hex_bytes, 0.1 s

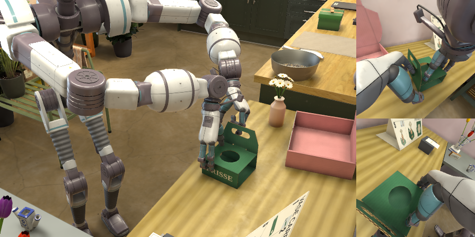R 122 843 1109, 18 97 13, -43 20 -88, 105, tips 21 -4 154, 30 122 155, 6 121 154. L 176 809 1215, -40 84 -38, -69 0 73, 47, tips 21 -12 153, 22 -105 154, 9 -54 92. Base. Camera 918, -1 53 85, 100 2 0

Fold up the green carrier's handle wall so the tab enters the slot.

8007F97FF80080080020D8027EE8088008008008008008008008008008008008009A2800800800800800800800800800800800800
